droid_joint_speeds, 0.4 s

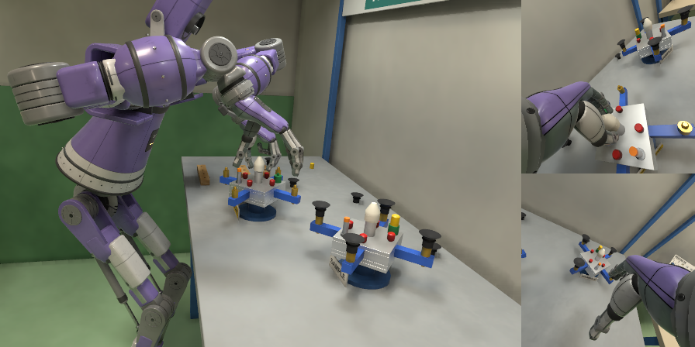R joints 109 94 -66 124 -100 71 -147, 433 -369 250, 0 0 -100, 100 0 0, 96, tips 15 -12 123, 21 106 124, 4 106 125, -13 107 122. L joints 134 10 -108 129 63 -86 124, 385 -48 151, -1 -2 -100, -100 -3 1, 37, tips 14 -21 124, 24 -73 126, 6 -72 125, -10 -40 66. Torso joints 423. Base. Camera 502 -1101 468, -10 95 -31, 99 13 6

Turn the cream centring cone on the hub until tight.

[0.00, 0.00, 0.01, 0.00, 0.00, 0.01, 0.00, 0.00, 0.000, 0.000, 0.000, 0.000, 0.000, 0.000, 0.000, 0.000, 0.000, 0.000, 0.000, 0.000, -0.06, -0.27, 0.09, -0.30, 0.42, -0.44, 0.72, 0.61, 0.000, 0.000, 0.000, 0.000, 0.000, 0.000, 0.000, 0.000, 0.000, 0.000, 0.000, 0.000, -0.002, 0.000, 0.000, 0.000]
